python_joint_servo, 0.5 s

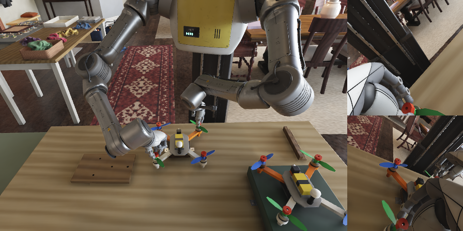R joints 52 28 -74 69 -87 92 53, 460 -85 905, 0 -1 -100, -100 8 0, 13, tips 16 36 133, 26 65 135, 7 65 134, -11 44 67. L joints 65 25 -111 128 77 -52 -62, 205 22 905, 1 -1 -100, 99 10 1, 13, tips 16 -36 133, 25 -65 135, 7 -65 135, -11 -44 66. Torso joints 916. Base. Camera 976 220 1532, -74 -31 -59, -37 93 -3
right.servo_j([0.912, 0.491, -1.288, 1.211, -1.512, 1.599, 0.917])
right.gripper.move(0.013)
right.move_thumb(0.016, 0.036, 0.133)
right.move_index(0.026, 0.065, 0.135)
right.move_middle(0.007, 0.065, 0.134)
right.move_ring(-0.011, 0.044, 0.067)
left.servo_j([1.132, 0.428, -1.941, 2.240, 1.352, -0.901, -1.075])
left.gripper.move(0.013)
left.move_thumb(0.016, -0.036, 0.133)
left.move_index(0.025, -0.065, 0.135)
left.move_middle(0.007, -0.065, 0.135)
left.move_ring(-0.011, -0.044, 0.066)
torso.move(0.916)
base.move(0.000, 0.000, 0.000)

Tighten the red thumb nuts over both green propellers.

right.servo_j([0.665, 0.703, -1.084, 1.480, -1.525, 1.079, 1.752])
right.gripper.move(0.000)
right.move_thumb(0.017, 0.054, 0.127)
right.move_index(0.024, 0.055, 0.131)
right.move_middle(0.006, 0.057, 0.131)
right.move_ring(-0.011, 0.046, 0.061)
left.servo_j([1.334, 0.044, -2.030, 2.128, 1.581, -1.268, -1.791])
left.gripper.move(0.000)
left.move_thumb(0.017, -0.053, 0.128)
left.move_index(0.024, -0.057, 0.132)
left.move_middle(0.006, -0.056, 0.131)
left.move_ring(-0.011, -0.045, 0.061)
